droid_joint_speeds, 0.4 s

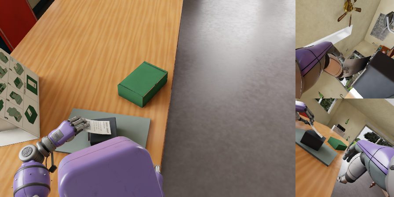R joints 52 11 -54 131 -28 -88 44, 474 24 878, 50 5 -87, 86 9 50, 50, tips 14 14 125, 21 79 126, 4 80 125, -13 80 122. L joints 68 27 7 48 118 -68 -116, 685 297 878, 78 -48 -41, -13 51 -85, 0, tips 15 -41 123, 21 -53 125, 4 -51 124, -12 -48 122. Torso joints 349. Base. Camera 59 2 1737, 68 5 -73, 9 -100 2

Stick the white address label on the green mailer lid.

[0.00, 0.00, 0.00, 0.00, 0.00, 0.00, 0.00, 0.47, 0.000, 0.000, 0.000, 0.000, 0.000, 0.000, 0.000, 0.000, 0.000, 0.000, 0.000, 0.000, -0.03, 0.04, -0.06, 0.55, -0.14, 0.27, 0.51, 1.00, 0.000, 0.000, 0.000, 0.000, 0.000, 0.000, 0.000, 0.000, 0.000, 0.000, 0.000, 0.000, 0.000, 0.000, 0.000, 0.000]
